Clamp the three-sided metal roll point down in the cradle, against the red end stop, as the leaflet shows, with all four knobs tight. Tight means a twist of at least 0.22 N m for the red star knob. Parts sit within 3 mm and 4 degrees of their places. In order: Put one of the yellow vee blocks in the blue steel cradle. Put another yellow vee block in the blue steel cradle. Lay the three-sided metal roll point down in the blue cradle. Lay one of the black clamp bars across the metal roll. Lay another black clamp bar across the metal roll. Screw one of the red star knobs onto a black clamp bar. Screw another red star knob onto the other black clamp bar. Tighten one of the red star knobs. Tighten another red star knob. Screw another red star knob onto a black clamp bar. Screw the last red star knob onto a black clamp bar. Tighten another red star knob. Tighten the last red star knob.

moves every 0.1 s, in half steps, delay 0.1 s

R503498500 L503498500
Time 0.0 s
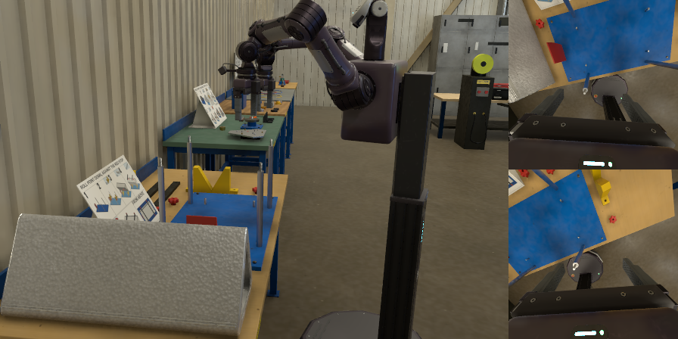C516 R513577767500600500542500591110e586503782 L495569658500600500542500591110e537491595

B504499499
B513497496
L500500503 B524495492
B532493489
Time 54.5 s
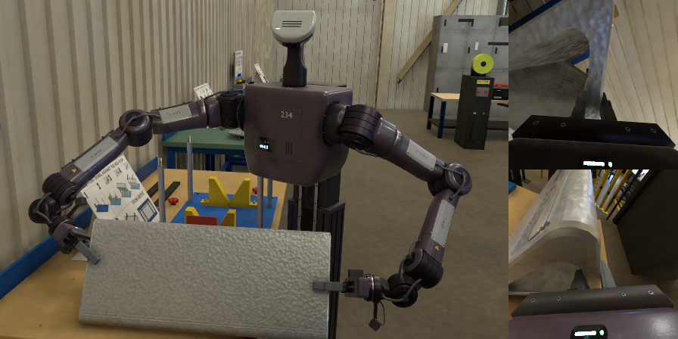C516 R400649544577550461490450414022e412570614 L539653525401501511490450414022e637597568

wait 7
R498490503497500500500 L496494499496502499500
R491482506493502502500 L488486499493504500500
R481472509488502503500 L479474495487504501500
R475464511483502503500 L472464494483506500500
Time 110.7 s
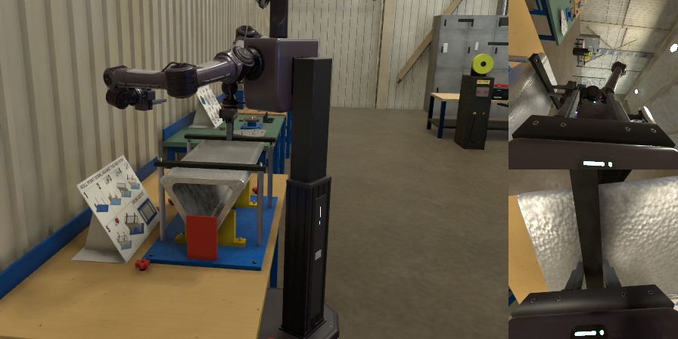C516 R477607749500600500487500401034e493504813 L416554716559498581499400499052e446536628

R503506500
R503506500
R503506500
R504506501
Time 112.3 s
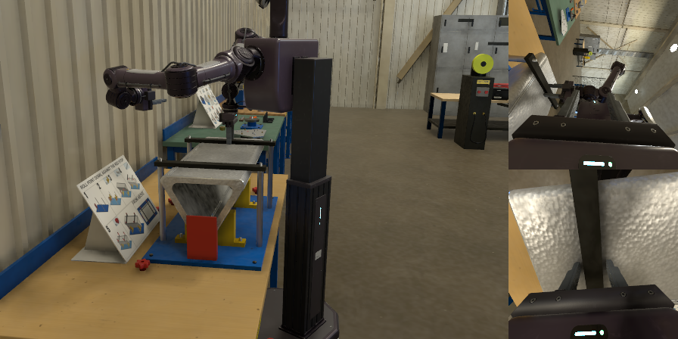C516 R477611749500600500487500401055e493506812 L416554716559498581499400499052e446536628

hold
R504494501500500500506
R504490501
R503482502
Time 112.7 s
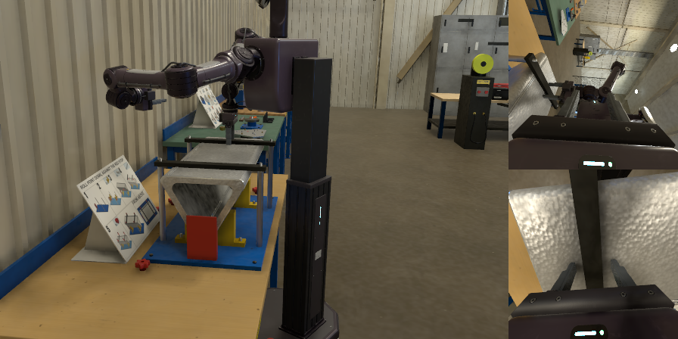C516 R477610749500600500487500401066e493506812 L416554716559498581499400499052e446536628

R502472501
R503458500
R506446499
R506442499
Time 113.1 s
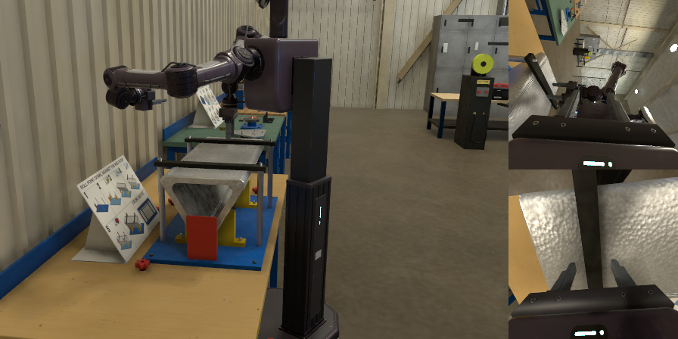C516 R477603749500600500487500401066e495501814 L416554716559498581499400499052e446536628

R506444499
R506454499
R506466499
R504478501
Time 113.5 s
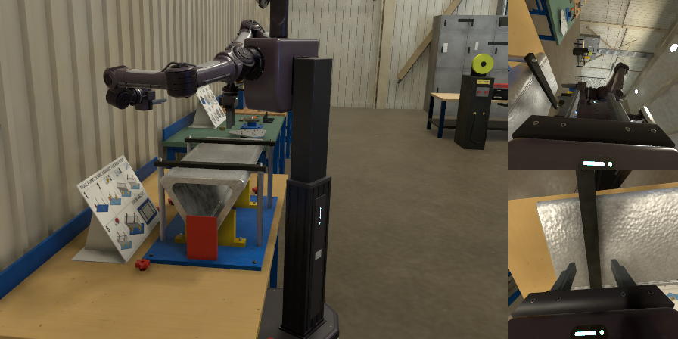C516 R478593749500600500487500401066e498496815 L416554716559498581499400499052e446536628

R503490500
hold
hold
hold
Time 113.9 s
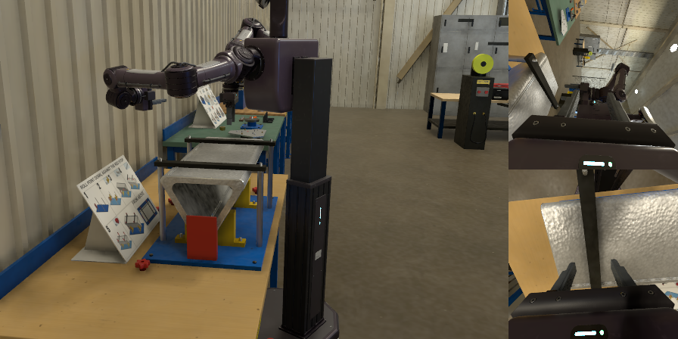C516 R478590749500600500487500401066e499495815 L416554716559498581499400499052e446536628

hold
B502497500
B507487501
B514475501
B520463502
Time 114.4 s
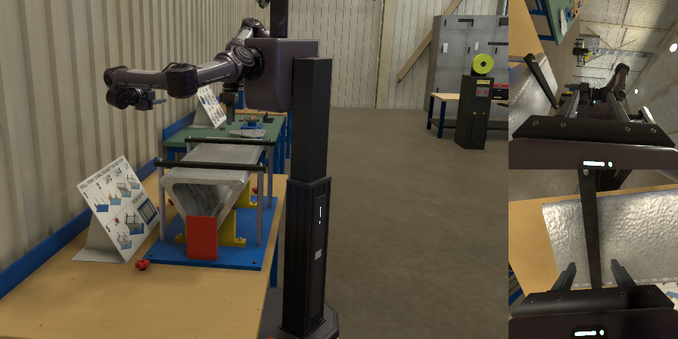C516 R478590750500600501487501401066e499495818 L416554717559498581499400498052e446536630

B525455502
B527450502
B527451502
B525455502
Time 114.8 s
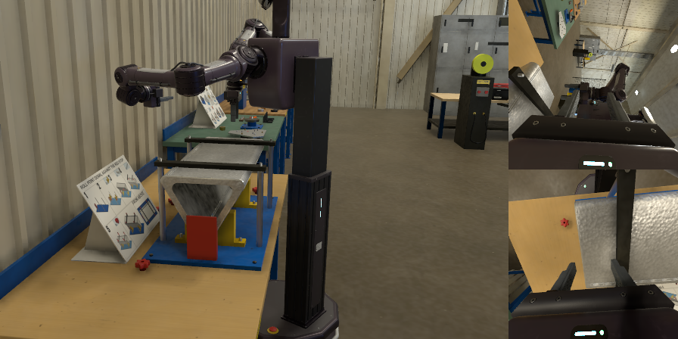C516 R482590773500600500488500401066e503495840 L420554739558499581500400499052e451536650

B520464502
B513475501
R503498492502500501500 B506488500
hold
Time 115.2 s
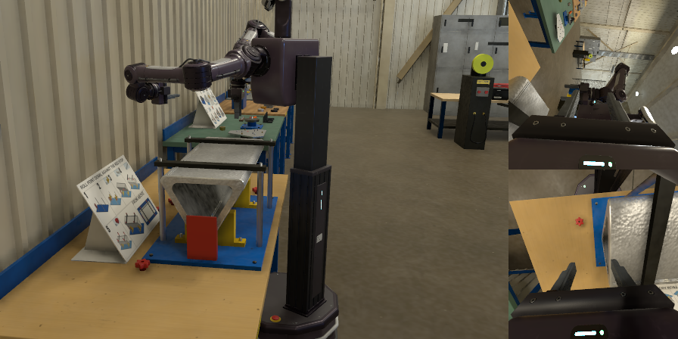C516 R485590792500600500488500401066e504495857 L423554759558499582499400499052e454535670

hold
hold
hold
hold
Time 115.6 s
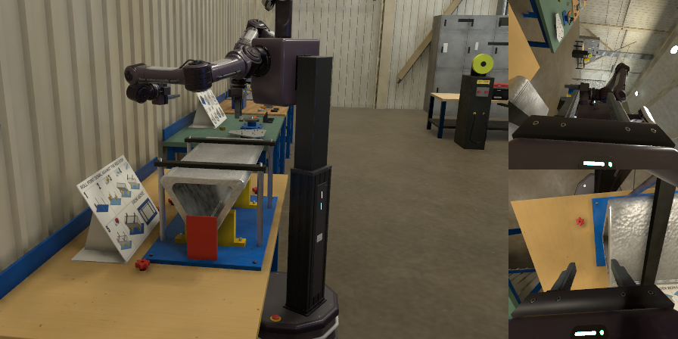C516 R485590790500600501489501401066e504495857 L423554756558498582499400498052e454535669

hold
hold
hold
hold
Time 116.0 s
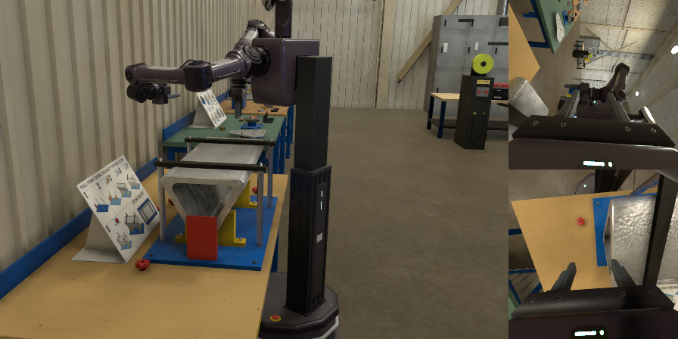C516 R485590792500600500488500401066e505495858 L423554758558499581499400499052e454536669

R506510502500506500500 L502512504499498502514
R511524508498514499500 L502532514498494506500
R519544514495524496500 L502556528497488510500
R526564519494534495500 L496578539494482515500
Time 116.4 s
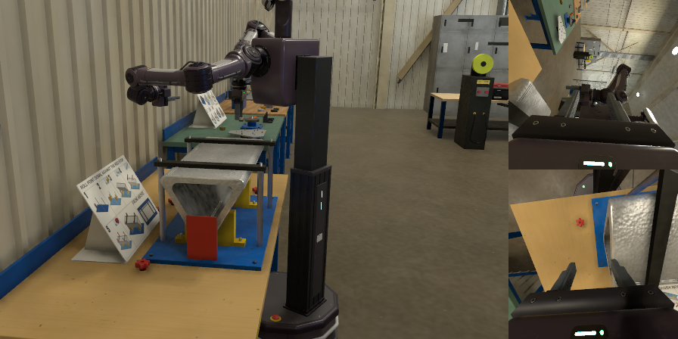C516 R485592792500600500483500401066e504497858 L423558758556500583501400499052e455537669

R531580525492542494500 L489596549490476520500
R536592529490546493500 L481606553486472522500
R540598530492546494500 L474610553483470523500
R540598530496544495500 L469610546481472523500e500518507
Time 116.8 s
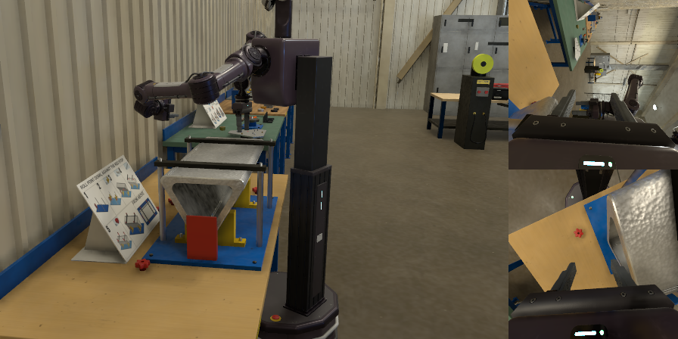C516 R493612798505600492450496413066e506515869 L419581770539514591516402509066e460549669

R538598523501542496500 L464606536479476522500e487506511
R536600519504540498500 L461600526476478522500e478504513
R532602514507540500500 L461596516473484520500
R529604511509538501500e497574488 L465590507470488520500
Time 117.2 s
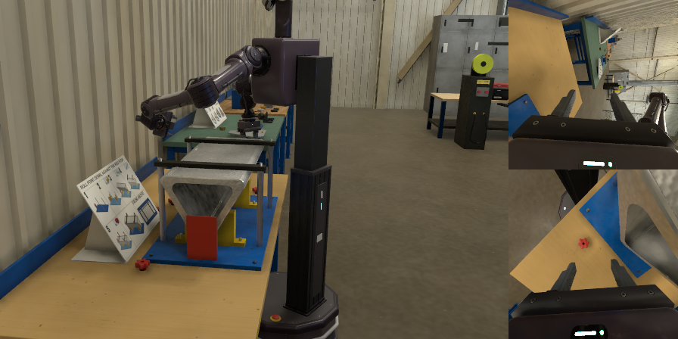C516 R499632802505599491428498431066e507527872 L412601777522531593527407525066e458550671

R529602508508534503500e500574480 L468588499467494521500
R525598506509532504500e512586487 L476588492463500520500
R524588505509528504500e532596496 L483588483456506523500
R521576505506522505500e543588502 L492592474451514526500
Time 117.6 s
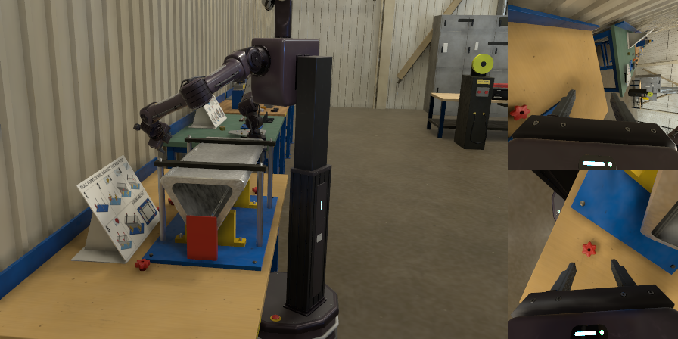C516 R505655804502600497412500453066e508545869 L404622778512555583539421547066e451551676

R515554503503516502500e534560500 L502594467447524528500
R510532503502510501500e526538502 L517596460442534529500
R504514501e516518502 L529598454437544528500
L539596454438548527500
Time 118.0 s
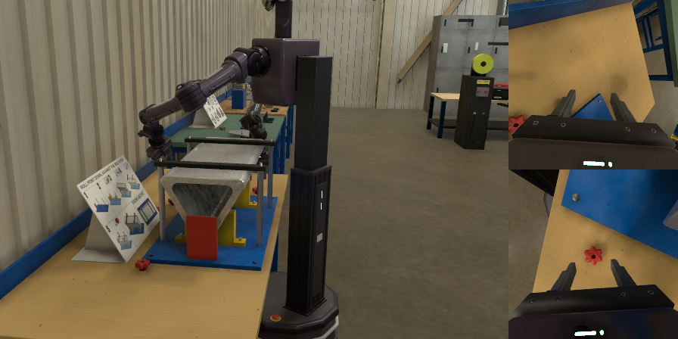C516 R508668805500600500406500465066e516560869 L404643771509584553562454563066e445556683

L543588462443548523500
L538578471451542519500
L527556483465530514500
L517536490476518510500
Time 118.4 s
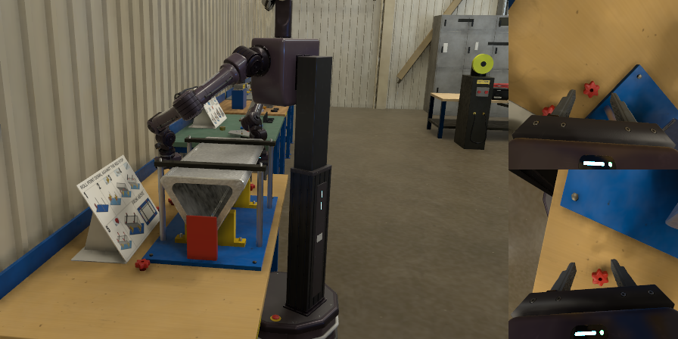C516 R508668805500600500406500465066e517560869 L413665762503600508589494545066e442566697

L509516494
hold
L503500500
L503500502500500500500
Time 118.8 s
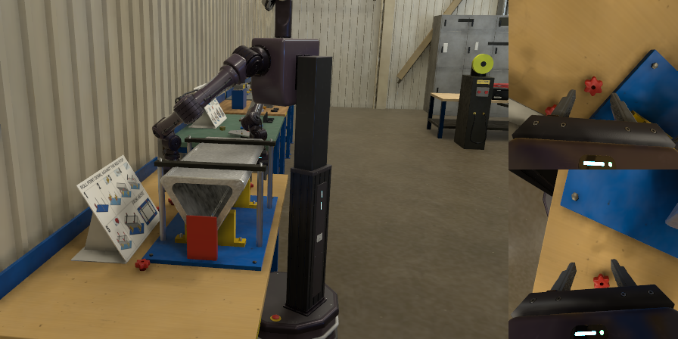C516 R508668805500600500406500465066e516560869 L414668761500600500591500541066e442568699

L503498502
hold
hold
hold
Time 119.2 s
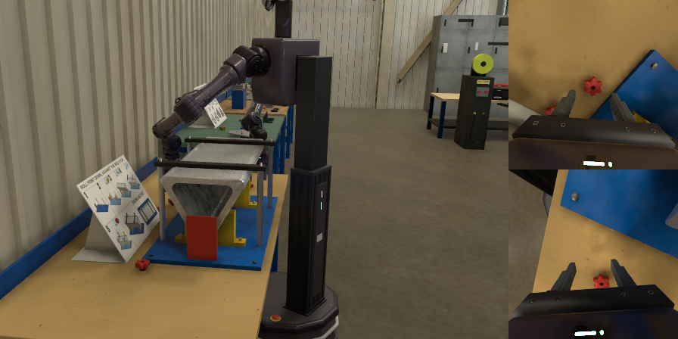C516 R508668805500600500406500465066e516560869 L414668761500600500591500540066e442568699

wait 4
R498500506
R494498515
R482498531500498500500
R474500546500496500500
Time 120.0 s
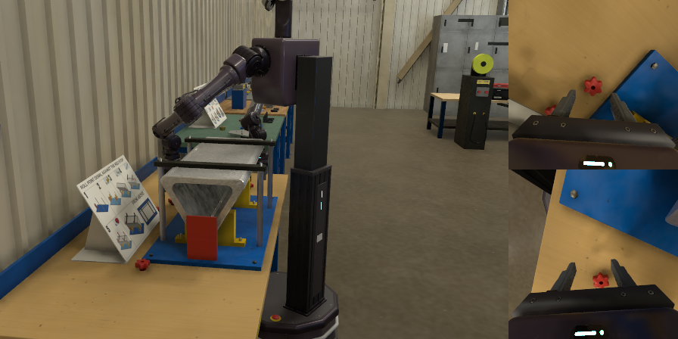C516 R507668806500600500406500465066e517560870 L414668761500600500591500541066e442568699

R469500556500496500500e526486532
R468498558499496502500e531488532
R476500547499496502500e519488521
R483500530500496500500
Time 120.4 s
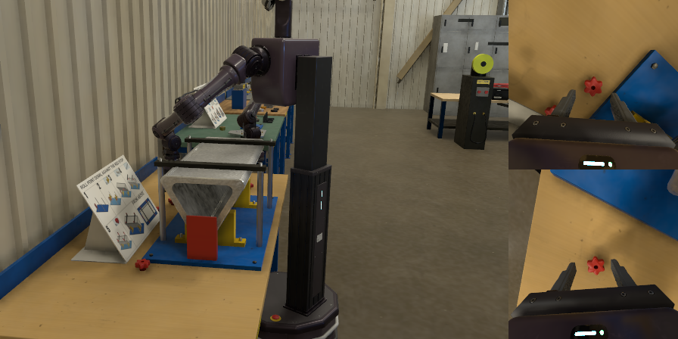C516 R500668818500600500407500462066e521556876 L414668761500600500591500541066e442568699

R492498514 L503498500
R499498504
hold
hold
